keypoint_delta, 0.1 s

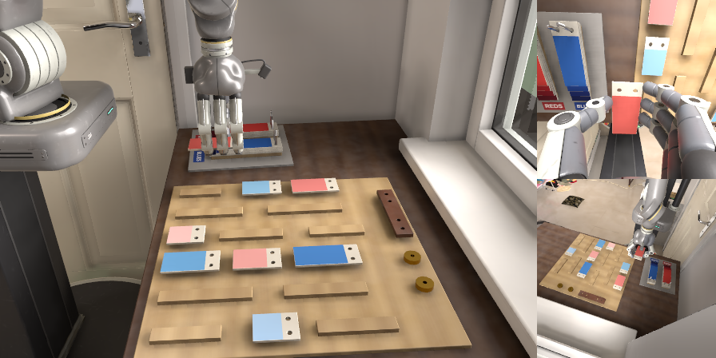R -103 441 936, 0 100 -1, 5 -1 -100, 46, tips 0 -36 176, 30 34 178, 0 34 178, -30 34 178. Camera 548, -1 50 87, 100 2 0

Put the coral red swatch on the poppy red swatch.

R519500551499500486498501515t500505499i500498500m500498500r500497499
